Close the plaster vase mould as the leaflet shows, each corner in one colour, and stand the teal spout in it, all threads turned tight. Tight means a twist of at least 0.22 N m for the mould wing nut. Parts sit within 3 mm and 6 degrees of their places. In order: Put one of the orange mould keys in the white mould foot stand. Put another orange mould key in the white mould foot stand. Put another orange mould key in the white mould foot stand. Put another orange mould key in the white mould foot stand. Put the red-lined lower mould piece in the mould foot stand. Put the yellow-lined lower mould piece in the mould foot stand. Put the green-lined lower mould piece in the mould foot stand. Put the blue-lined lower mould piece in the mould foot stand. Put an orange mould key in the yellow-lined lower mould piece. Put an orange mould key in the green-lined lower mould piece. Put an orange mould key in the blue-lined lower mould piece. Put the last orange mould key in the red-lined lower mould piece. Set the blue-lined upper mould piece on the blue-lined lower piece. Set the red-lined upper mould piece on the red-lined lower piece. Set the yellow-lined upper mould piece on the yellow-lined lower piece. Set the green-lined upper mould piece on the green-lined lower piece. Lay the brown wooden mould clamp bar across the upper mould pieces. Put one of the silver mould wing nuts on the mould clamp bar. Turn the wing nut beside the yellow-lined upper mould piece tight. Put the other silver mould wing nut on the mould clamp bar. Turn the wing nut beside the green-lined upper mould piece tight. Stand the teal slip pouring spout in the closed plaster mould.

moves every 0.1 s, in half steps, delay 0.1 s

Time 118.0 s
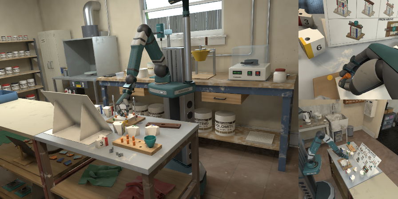C515 R451619600528589463405518474003t515537624i523554625m506556625e491493666

R501496498504476518500
R502496496505472521500
R502496496506472522500
R504498497506472522500
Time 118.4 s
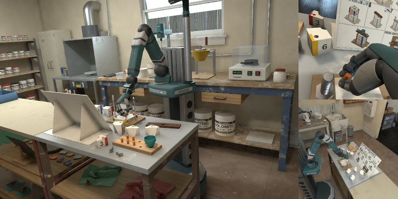C515 R451618600521593471410507457004t515537623i523554625m506556625e492492667

R504500497505472521500
R504500497506474522500
R504502497505474521500
R504502497503482515500
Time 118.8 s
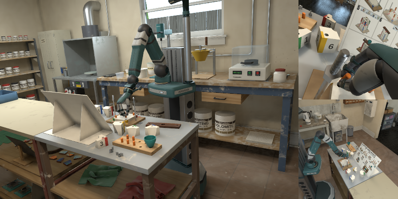C515 R451618600512597478419496441004t515537623i523554625m506556625e492492666

R503502499502488508500
R503500499503492506500
R503500499502492505500
R503500499502494505500
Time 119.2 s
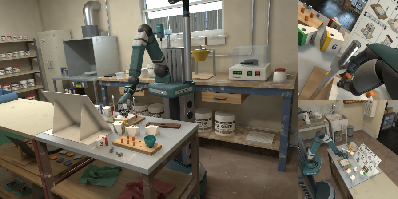C515 R452618600504598482427491432003t515537623i523554625m506556625e492493666

R502502501502494505500
hold
R500500500
hold
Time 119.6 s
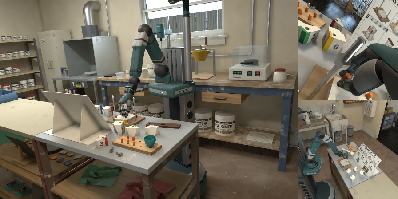C515 R452619600502598483430489429003t515537623i523554625m506556625e492493666

hold
R500504500
R500510500
R500512500
R500512500
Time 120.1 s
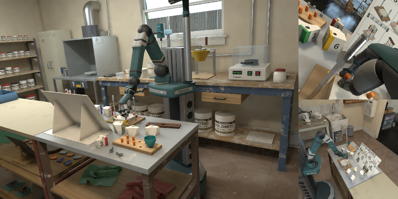C515 R452620600502598483430489430003t515537623i523554625m506556625e492493665

R500512500t500506499
R499512502
R499508502
R500504500
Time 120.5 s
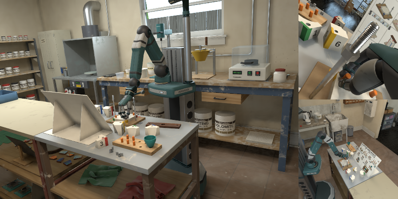C515 R452623600502598483430489430004t515536624i523554625m506556625e490495663

hold
hold
Rt500505499i500499500m500497499
Rt500502500m500499500
Rt500499500i500501500m500501500
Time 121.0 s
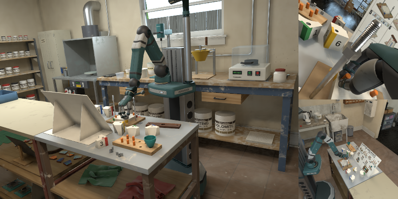C515 R452623600502598483430489430004t515536624i524554625m506557625e490495663

Rt500497500i500503500m500503500
Rt500495500i500505500m500505500
Rt500492500i500510500m500507500
Rt501492500i500507500m500505500
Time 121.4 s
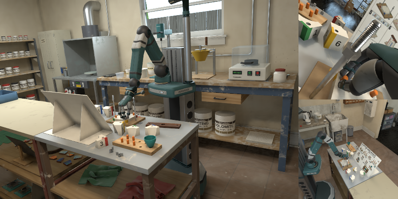C515 R452623600502598483430489430011t515533624i524558625m506561625e490495663

R500500500t501493500m500502500
hold
R500500500
hold
hold
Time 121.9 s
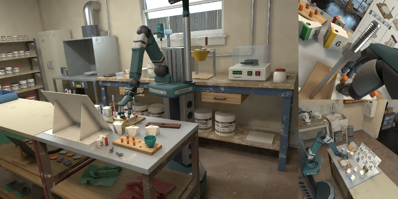C515 R452623600502598483430489430022t515527624i524564625m506564625e490495663

R500496500
R500478500t500500501
R500460500t500502500
R497456494500498500500t500503500
R493462480502496501500t500503500
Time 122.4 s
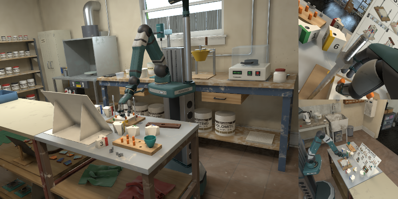C515 R452618600502598482430489430023t515526625i524564625m506564625e493492666

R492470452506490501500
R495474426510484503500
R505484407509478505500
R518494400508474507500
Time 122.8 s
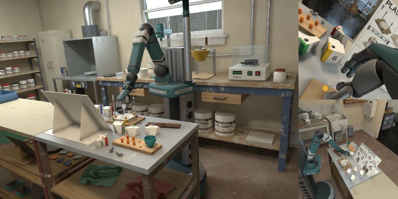C515 R450611590502599487435491424020t516529625i524564625m506564625e495492666

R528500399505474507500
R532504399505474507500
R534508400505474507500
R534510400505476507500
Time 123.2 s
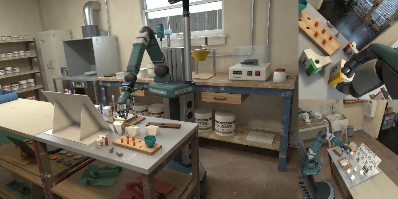C515 R455611569499600493452493413020t516529625i524564625m506564625e494498655

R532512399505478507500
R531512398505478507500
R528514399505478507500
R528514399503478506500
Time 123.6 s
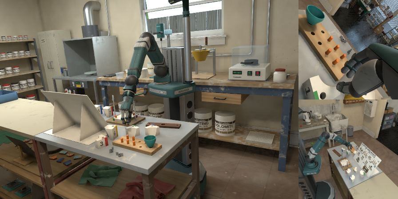C515 R461613547495600497469496405020t516529625i524564625m506564625e495508642

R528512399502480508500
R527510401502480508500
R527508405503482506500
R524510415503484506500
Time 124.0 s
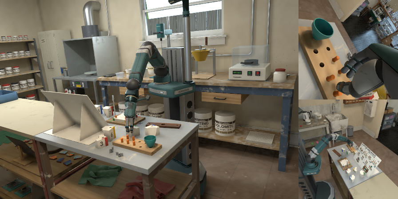C515 R466616526489599500484498401020t516529625i524564625m506564625e496523630

R518514442502488505500
R511516467
R506510485497498501500
hold
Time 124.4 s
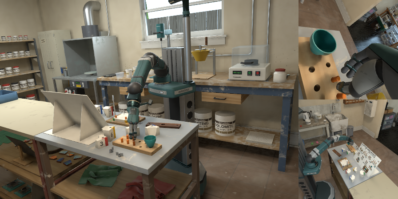C515 R470618512486599502493501400020t516529625i524564625m506564625e497539622

hold
hold
R500512500
R499526502
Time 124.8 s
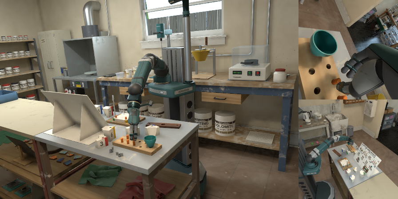C515 R470619512486599501493500400020t516529625i524564625m506564625e497540622

R499530502
R499524502
R500514500
hold
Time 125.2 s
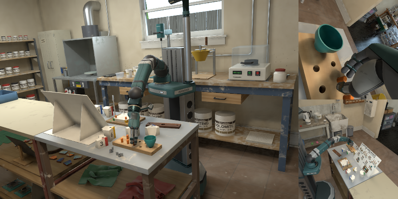C515 R470624512486599501493500400020t516529625i524564625m506564625e497542621

hold
Rt500505500i500495500m500495500
hold
Rt500505500i500495500m500494500
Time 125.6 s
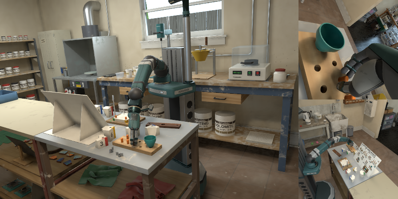C515 R470625512486599501493500400015t516532625i524562625m506562626e497543621

Rt499505500i500495500m500494500
Rt499505500i500495500m500494500
Rt499500500i500495500m500499500
Rt500500499i500494500m500500499
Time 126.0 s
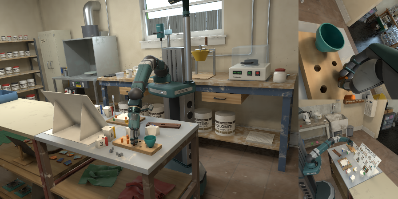C515 R470625512486599501493500400006t515535625i524555626m506557627e497543621

Rt500506498i500499499m500496498
Rt501510498i499498499m500494498
Rt501509498i499500499
hold
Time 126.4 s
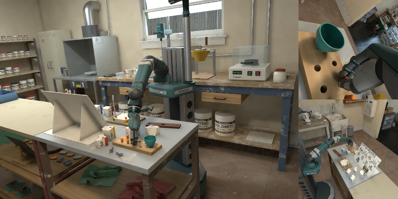C515 R470625512486599501493500400004t515536625i524553625m507557626e497543621

Rt500506498i499498499
hold
hold
R499478502
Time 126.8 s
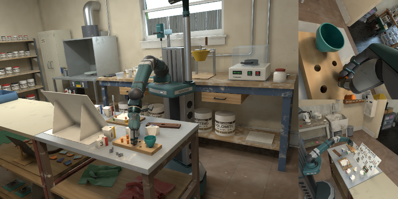C515 R470625512486599501493500400004t515536625i523554625m507557626e497543621

R498458504
R496452516
R490460531500502500500
R476468556500506500500
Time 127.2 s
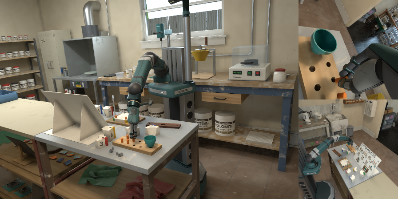C515 R470617514485599501493500400004t515536625i523554625m507557626e497537623

R466474579500508500500
R460480594501510498500
R460486599503512499500t500508498i500498499m499494497
R460492601503512499500t500509497
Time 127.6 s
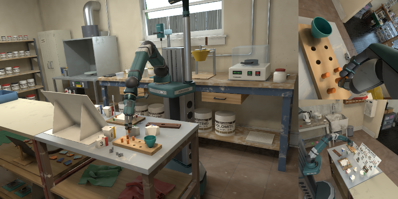C515 R462612532486599501486499401004t515536625i523554625m507557626e495520632

R464492603502510501500
R468494604502512501500
R470496605503512499500
R474496606503512499500m500493497
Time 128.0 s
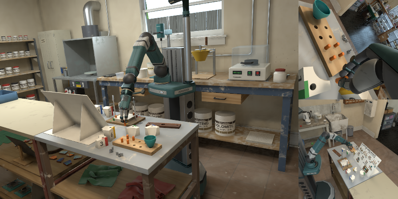C515 R456611554486599502478499402003t516537624i524554625m506556626e494506645

R475496607500512500500
R478498607500514500500
R480500608503514499500
R482500609503514499500
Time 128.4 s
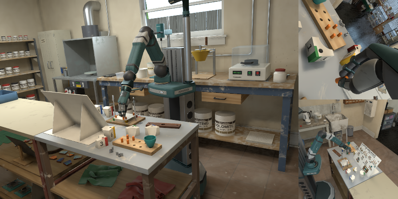C515 R452610577486599503469499405003t516537624i524554625m507556626e494497657

R484500608503514499500
R484500608503516499500
R484502608502516501500
R485504610502518501500
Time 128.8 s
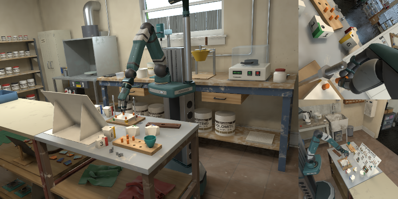C515 R449610600487599505458500409003t516537624i524554625m507556626e496490669

R486506609503518499500
R487510602503518499500
R488514589500518500500
R491522561500512500500
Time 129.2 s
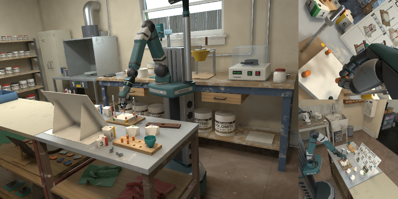C515 R447612622488599507447500415003t516537624i524554625m507556626e499486680

R493528533503506499500
R494522515t499507498m499494497
Rt498506499i500499500
hold
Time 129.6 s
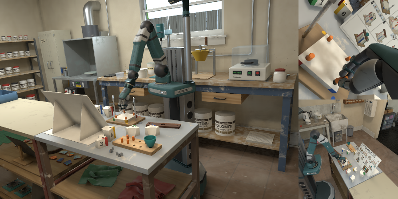C515 R447616629488599508443500418003t515537624i524554625m506556626e497486680

hold
Rt499507498m500495498
hold
R498502499
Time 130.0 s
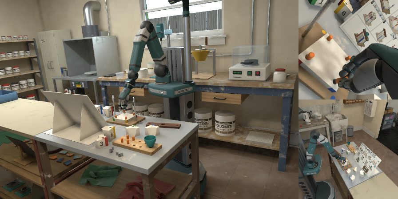C515 R446616629488599509443500418003t515536625i524553625m506556626e496486680

R498508499
R498512499
R498514499
R500514500
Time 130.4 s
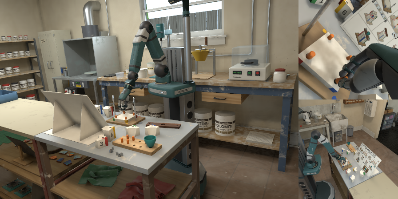C515 R446618629488599509443501418003t515537625i524553625m506557626e495487679

R500514500
R499516497t500507497m500494497
R499516497
R501512498
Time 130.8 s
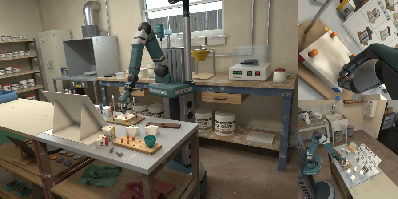C515 R446622628488599509443501418003t515537625i524553625m506556626e492489676

hold
hold
hold
Rt500504499m500497499
Rt500500501m500499500
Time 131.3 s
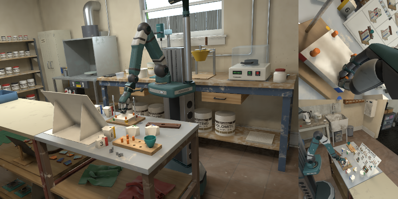C515 R446623628488599509443500418003t515536624i524553625m507556626e491489675

Rt500498500i500502500m500502500
Rt500496500i500505500m500504500
Rt500493499i500511500m500509499
Ri500509500m500507499
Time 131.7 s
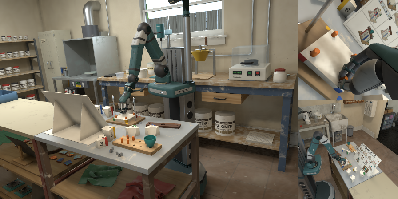C515 R446623628488599509443500418008t515534625i524555625m507558626e491489675

Rt500498500m500504500
hold
Rm500499500
hold
R500488500
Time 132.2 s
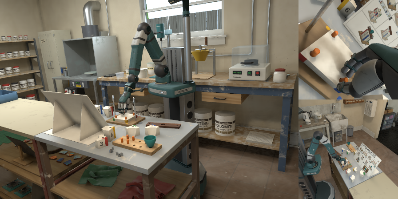C515 R446623628488599509443500418020t515529625i524564625m507565626e491489675

R500472500
R499466493
R499472481498500499500
R496482461497498496500t500499500i500501501m500501500
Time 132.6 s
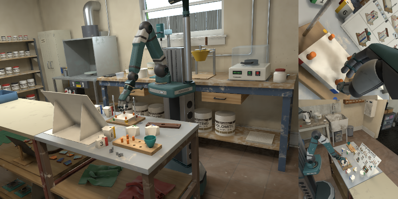C515 R446618628488599508443500418020t515529625i524564625m507564625e495487678

R495490438497498494500
R496494425498498492500t500497500i500503500m500503500
R496496420496500491500
R494494419495500493500t500495500i500505500m500505500
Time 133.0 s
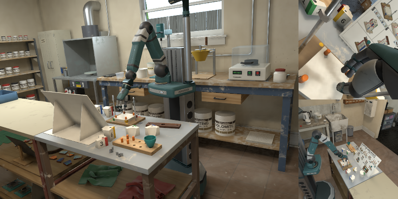C515 R445615616492599507444501417022t515528625i524565626m507565625e494488675

R494492419495500493500
R496490420495502493500t500495500i500505500m500505500
R495488422495502493500
R496488420495502493500t501495500i500504500m500505500
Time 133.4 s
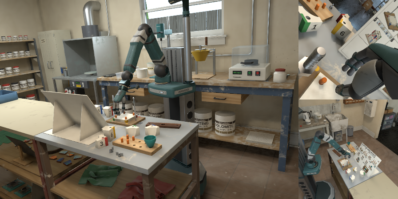C515 R444614598498600504443502418032t515523625i524571626m507571625e492492667

R498488421497502494500i500503500
R498490421497502494500t500495500i500505500m500504500
R500490420497502494500
R499490419498504492500t500495500i500505500m500504500
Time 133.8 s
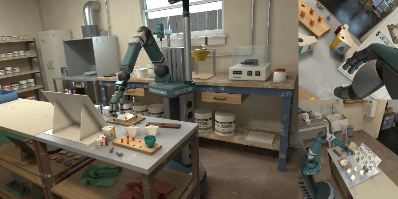C515 R443611581504600502442504418042t515518625i524575626m507576625e490497659

R498492421498504492500i500503500
R493494421497504494500t500495500i500504500m500505500
R490496422497506494500
R488498423498508492500t500495500i500505500m500505500
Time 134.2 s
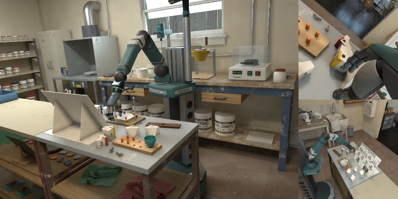C515 R442609564510600500440506420052t515513625i524580626m507580625e488504650

R482500424498508492500
R476502428497510494500t500495500i500505500m499505500
R472506430495512493500
R469508431495514493500t500495500i500504500m500505500
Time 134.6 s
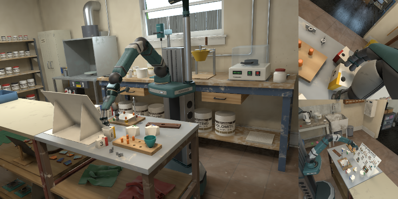C515 R438609547516599499436509424062t515508625i524586626m507585625e484515641

R465512431495514493500m500503500
R460516435495514493500i500503500m500502500
R458520438494514494500
R465520451494512494500
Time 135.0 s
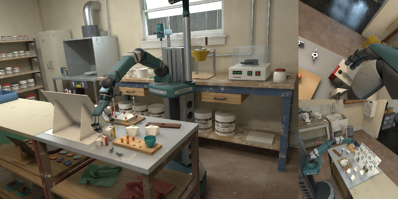C515 R431612532522597494429512431071t515504625i524590626m506590625e479533632

R478518470495508497500
R490512485496504498500
R496506495
hold
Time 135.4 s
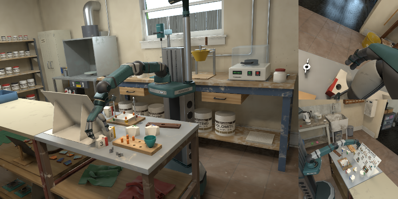C515 R426616524524597491425513436072t515504625i524591626m506590625e476551627

hold
hold
hold
R500518500
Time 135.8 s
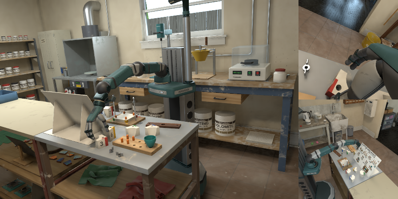C515 R426616524524597490424512436072t515504625i524591626m506590625e476551627

R500536500
R500544500500500500500
R502538501
R502522501
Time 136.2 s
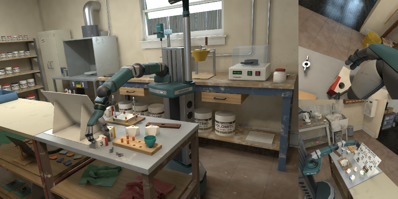C515 R426621524524597490425512436072t515504625i524591626m506590625e476555627

hold
hold
Rt500503500i500496500m500495500
hold
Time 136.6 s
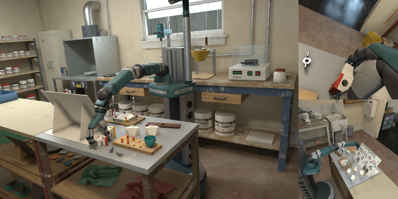C515 R426625524524597490425512436072t515504625i524591626m506590625e476556627

Rt500503500i500496500m500495500
Rt500503500i500496500m500495500
Rt500503500i500496500m500495500
Rt500503500i500496500m500495500
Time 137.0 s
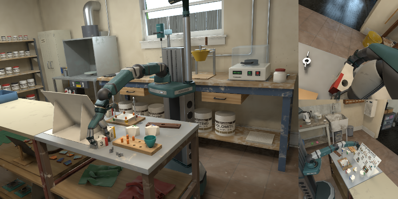C515 R426625524524597490425512436062t515507625i524585626m506583626e476555627

Rt500503500i500496500m500501500
Rt500503500i500495500m500502500
Rt500499500i500495500
Rt500499500i499500500m500499500
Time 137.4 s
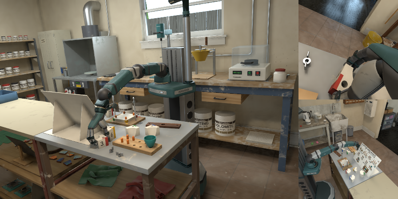C515 R426625524524597490425512436057t515509625i524581626m506582626e476556627

Rt501510499i499496499m500494499
Rt501521498i499491499m500489498
Rt502527496i499487498m500487497
Ri499487498
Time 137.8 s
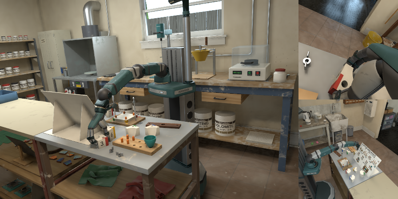C515 R426625524524597490425512436053t515511624i524579625m506580625e476556627

Rt501527495i499484498m500486497
hold
hold
R500470500
R500436500
